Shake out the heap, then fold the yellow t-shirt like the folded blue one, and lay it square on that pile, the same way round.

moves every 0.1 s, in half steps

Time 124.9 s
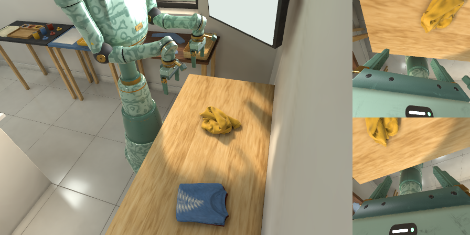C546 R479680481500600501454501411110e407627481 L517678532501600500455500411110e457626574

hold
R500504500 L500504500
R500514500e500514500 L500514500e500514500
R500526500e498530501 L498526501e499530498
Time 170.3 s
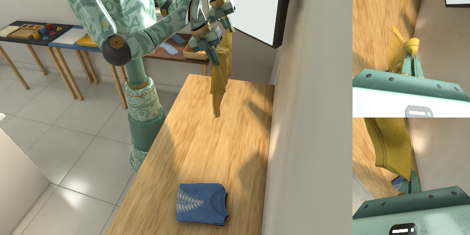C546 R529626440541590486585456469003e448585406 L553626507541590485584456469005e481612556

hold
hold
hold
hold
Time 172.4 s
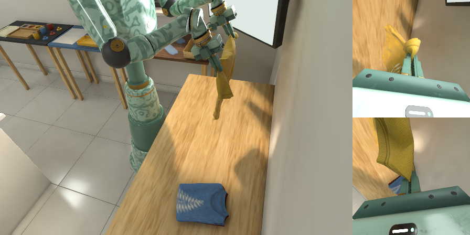C546 R530638440543589485583454469003e446588407 L554638507543589484584455469005e483613562

R494528502500500500500 L492528503500500500500e498504518
R559392476489500472500 L560392478490500470500e539482491
R511474495498500497500 L514474496498498497500e508494495
R444606520510500527500 L444604520509498528500e463516512
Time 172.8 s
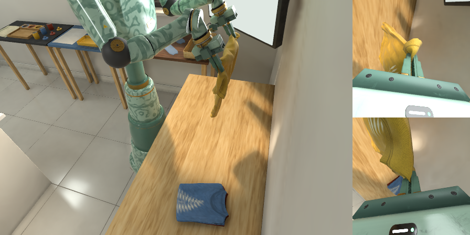C546 R531638439544588484583453469003e446588407 L555638507544588484583453470005e484612563

R484526505501500504500 L484526505501500504500e488508508
R553390482490498473500 L553392482491500472500e536484486
R512470497499498496500 L511472498499500496500e508494495
R440610522511500528500 L438610522510500530500e461516513
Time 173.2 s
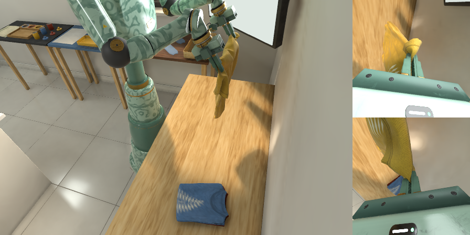C546 R530638440544588485583453470003e446588407 L555638507544588484583453470005e483612563

R459564515506500520500 L459564515506500520500e474512505
R516442495498500494500 L516444495498500494500e516492480
R528426489495500489500 L530428490496500491500
L516472495
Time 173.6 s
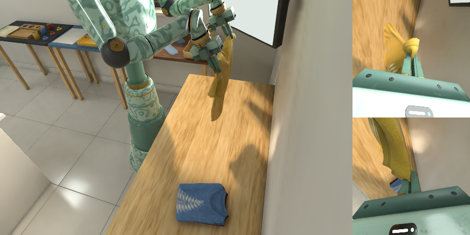C546 R530634440544589485583454470003e446588407 L555634507543589484583454469005e483613562

L503496498499498498500
hold
hold
hold
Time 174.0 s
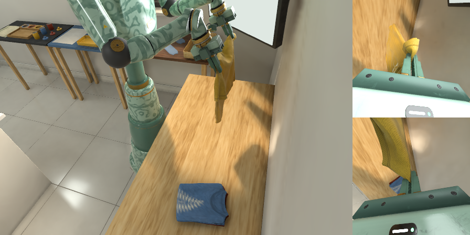C546 R531634439544588484583453470003e446588407 L555634507544588484583453470005e483613562

hold
hold
R500498500
hold
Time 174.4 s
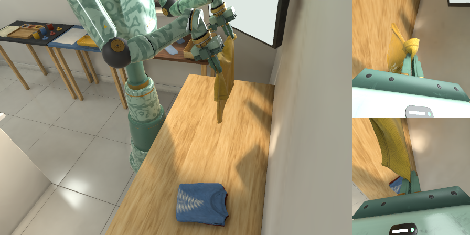C546 R531634439544588484583453470003e446588407 L555634506544588484583453470005e483613562

hold
R505498497501500497500 L505498497
R514496493 L514496493499500498500
R520496490499500498500 L520494490499500496500
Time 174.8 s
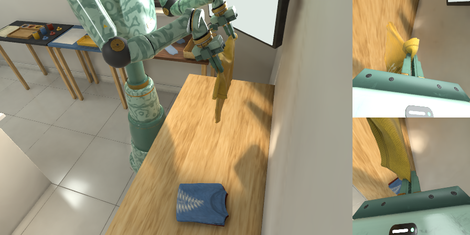C546 R533633438545588484582452470003e447587407 L557633505545588484583452470005e484612561

R521496489498500497500 L521496489499500496500
R523494487 L523496487498500497500
R525494486498500497500 L525494486
R529494486499500496500 L528494484498500497500
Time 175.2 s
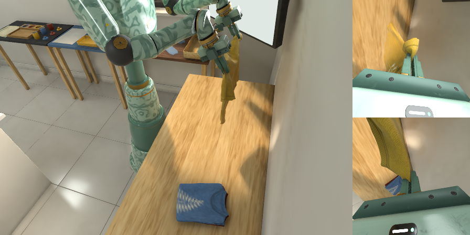C546 R538632435547587483581450470003e449587408 L563632502547587483582450470005e487610560

R534494483498500494500 L534494483498500494500
R540494477498500494500 L539494479498500494500e533480495
R544492476498500494500 L544494476497500495500
R547492477498498494500 L547492477497500495500
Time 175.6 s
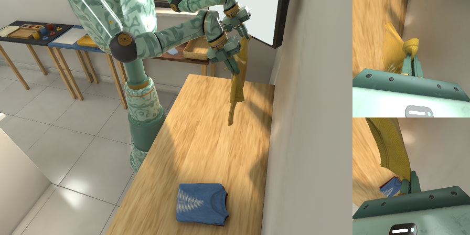C546 R548631430550585482579447470003e453585410 L572631498550585482580447471005e494606557

R547492474497500495500 L547492474497500495500
R546492475497500495500 L546494475497500492500
R544494476498500494500 L544494476497500492500
R539494479497500492500 L539494479497500495500
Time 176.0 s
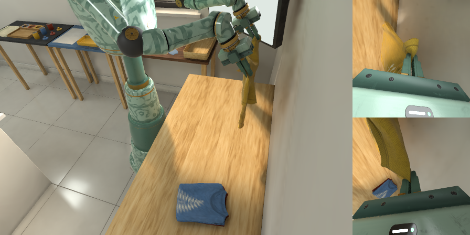C546 R558630425553582481577443471003e459583413 L582630492554582481577443472005e501600553

R534496483 L536494482497500495500
R529496486498500494500 L529496486
R524496489 L524498489498500497500
R519498492 L519498492498500497500
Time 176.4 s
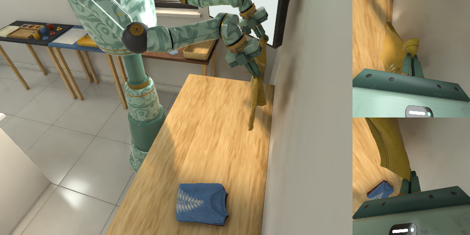C546 R564630422556581480575441472003e462581415 L589630489555581480576441473005e505595550

R516498495499500498500 L516498495
R509498499 L509498499499500498500
R503498501
R498500501499500498500 L498500501
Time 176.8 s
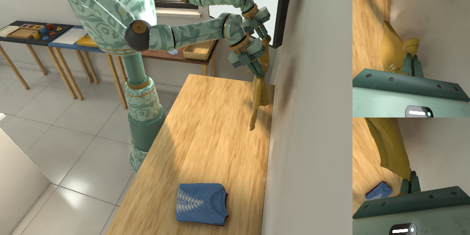C546 R566630421556580480575440472003e464580417 L591630489556580479575440473005e506593549

hold
hold
hold
R500504500e500506500 L498504501e503506505
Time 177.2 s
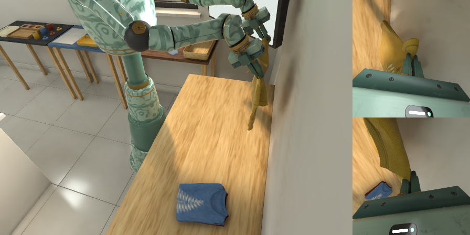C546 R566630421557580480575440472003e464580417 L591630488556580479575440473005e506593549

R500516500e499522503 L498516501e503518505
R498530501e499540506 L500530500e502532503
R498542501e497550507 L500542500e500540500
R500550500e498552508 L500550500e498544501
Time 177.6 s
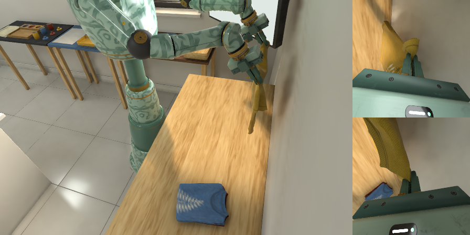C546 R566638421557580480575440472003e464588418 L591638489556580480576440473005e507599549

R500550500e499552506 L497550499499500498500e498544501
R500540500e498546504 L498542501e498542501
R498536501e499544503 L498538501e500540500
R498538501e499544503 L498538501500500500500e502540499
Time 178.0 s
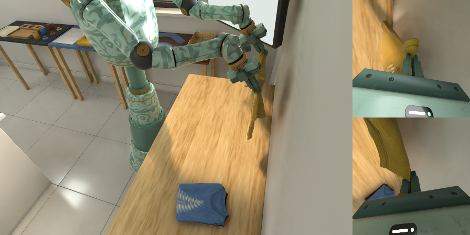C546 R566648421557580480575440472003e464598419 L590648489556580479575440473005e507608550

R498538501e499544503 L500536500e502540499
R498538501e499546503 L500536500e500540500
R498538501e499544503 L498538501e500542500
R500536500e499542503 L498536501e500540500
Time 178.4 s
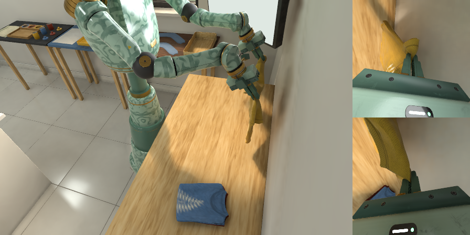C546 R566657421557580480575440472003e463608419 L591657489556580479575440473005e507617550

R500538500e499544503 L498538501e500540500
R498536501e499544503 L500536500e500540500
R497532499e498544501 L500532500e500540500
R499522498e498542501 L497522499e502538499
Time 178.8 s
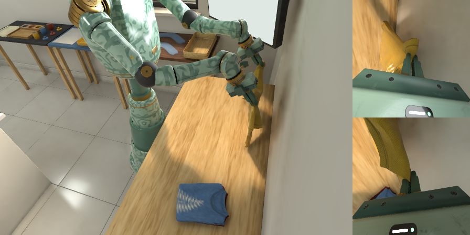C546 R566664421557580480575440472003e463618420 L591664489556580479575440473005e507626550

R500508500e499524503 L497510499
hold
hold
L498500501
hold
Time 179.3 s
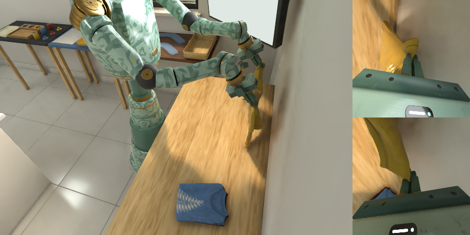C546 R566665421557580480575440472003e463621420 L590665488556580479575440473005e507628550

hold
R492510503 L492510503
R486520507 L486518504
R481524508 L483522506
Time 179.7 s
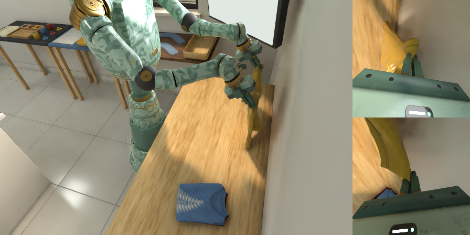C546 R564668422557580480575440472003e462622420 L589668489556580479575440473005e506630550

R480522506498498501500 L481522508
R480524506 L481524508
R479524509 L479524509
R476526511 L477524508
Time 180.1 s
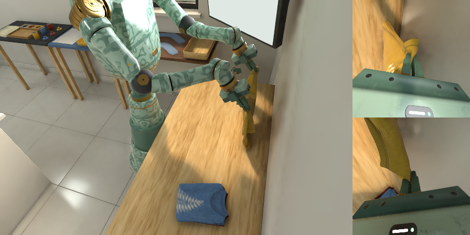C546 R560673424556580480575440473003e458625420 L584673491556580479575440473005e502634553

R473526510 L475526509
R470528510 L473526510
R470528510 L469528511
R468530514 L467530512
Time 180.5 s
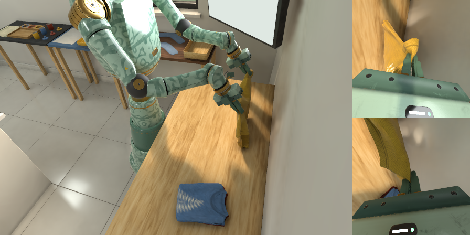C546 R554679426556580480575440473003e453629419 L578679493556580479575440473005e498639556

R465532513 L465532513499500498500e478522524
R463530512499500498500 L465532513e477520527
R462530515 L464530514e474520522
R460532516 L458532513e471522521
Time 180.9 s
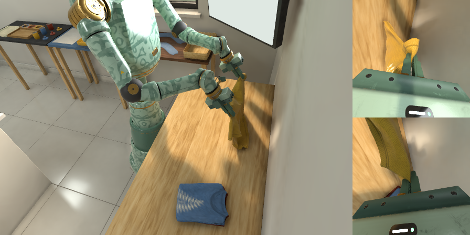C546 R546686429557580479575439473003e446633419 L570686496557580479575439473005e492643561

R459534515 L459534515
R458534513 L460534516
R459532515 L458532516
R458532516 L456532517
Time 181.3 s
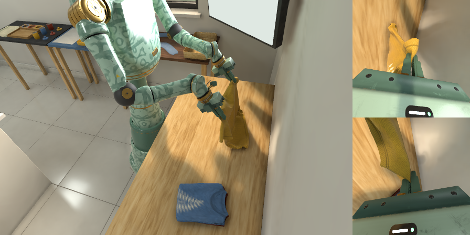C546 R537694432557580479575439473003e439637418 L561694499557580479575439473005e485648566

R456534517 L456534517
R455534515 L456534517
R455534515 L456534517501500497500e470510524
R455534515 L455532515e471510526
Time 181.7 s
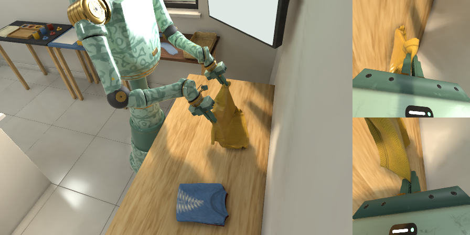C546 R527701436557580479575440473003e432640419 L552701502558579479574439472005e478651571

R456532517 L455532515e460512516
R456532517499500498500 L456532517e451514508
R456530517 L456530517
R456530517 L456530517
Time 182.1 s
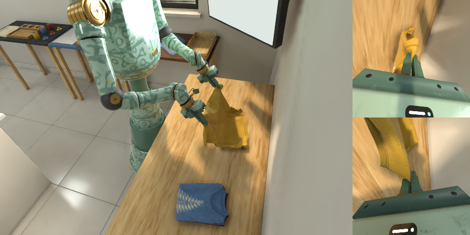C546 R517708439557579479574439473003e424643420 L542708506558579479574439472005e469653575

R457530514 L458530516e459506510
R458530513 L459530515e453506502
R461528513 L461528513
R461528513 L461526513
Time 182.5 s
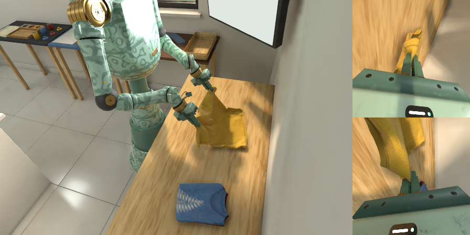C546 R509715442557579479575439473003e418644422 L533715509558579479574439472005e460654576

R461526513 L462526515e464502507
R465524513 L464524514e457500500
R467524512 L465524513
R467522512 L467522512499498498500
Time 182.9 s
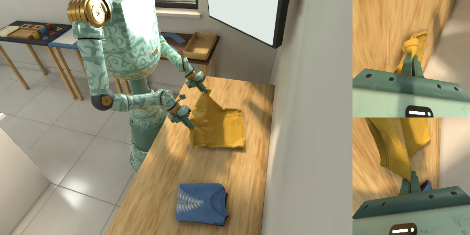C546 R501720445557579479575439473003e413646423 L526720512558579479574438472005e452654578

R469520511 L469520511e469500501
R469520511 L470520510e463498495
R470518510 L472520511e470498498
R472518511 L472518511
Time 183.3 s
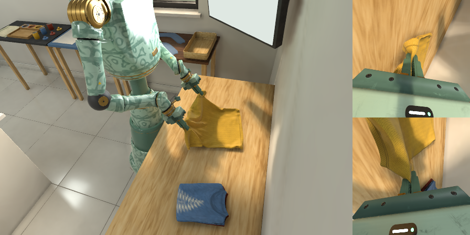C546 R494725447557579479575439473003e409646425 L519725515558579479574438473005e445654578

R473518510 L472516511
R473516510 L470516510e473496499
R473514510 L474516507e468496492
R472516509 L475516509e473496496
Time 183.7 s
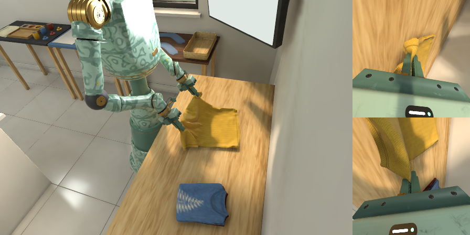C546 R488729450557579479575439473003e405647427 L513729517558579479574438473005e440653577

R475514509 L476514511500500500500e481496500
R486508507 L484508505
hold
hold
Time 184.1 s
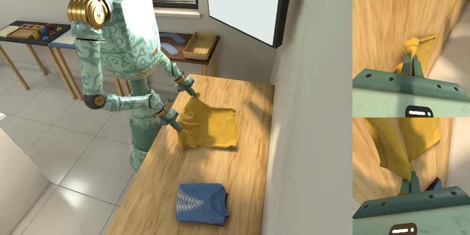C546 R486730451557579479575439473003e404647428 L511730518558579479574438473005e437653578

hold
hold
hold
hold
hold
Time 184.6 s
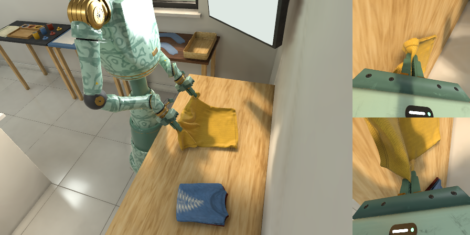C546 R486730451557579479575439473003e404647428 L511730518558579479574438473005e437653578

hold
hold
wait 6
R499512506497502502500 L499510506502500503500
R500524512492506505500 L499522510503500508500
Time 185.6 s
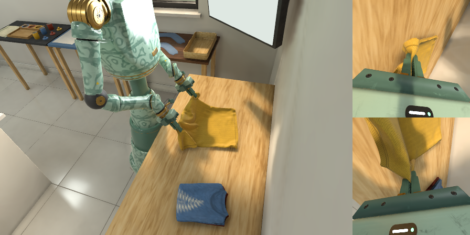C546 R486732451556580477575440473003e404648429 L511732518557580480575440472005e438653577

R500526514491508508500 L499528513501500509500
R500524514492508510500 L499526513503500508500
R499524513492508510500 L499526513504500509500
R498524511491508508500 L498524511504500509500
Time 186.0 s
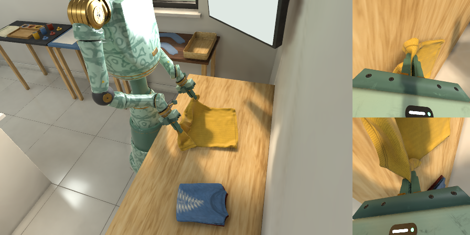C546 R486738454549582468577443472003e408651438 L511738521551584482579446471005e441653577

R498524508491508508500 L497522509503500508500
R498522508491508508500 L497522509503500508500
R498520511 L497522509502500506500
R498518511 L495520508
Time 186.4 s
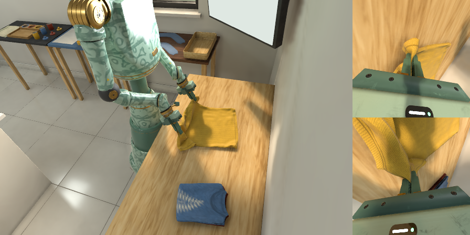C546 R485743456543582462579445472003e413653445 L510743523547587483581450470005e444654576

R498518508 L495518508
R497518507 L497518507e510500501
R498518508 L495518508e510500501
R498518508 L495518508e506500498
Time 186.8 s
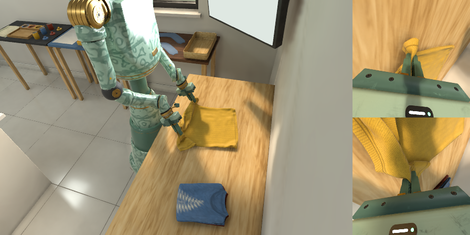C546 R485747458544582463579445472003e415654448 L509747525547587483581450470005e446654576

R497516507 L495516508e505502497
R497516507 L494516506e505502497
R496516505 L492516505
R495514503 L493514504
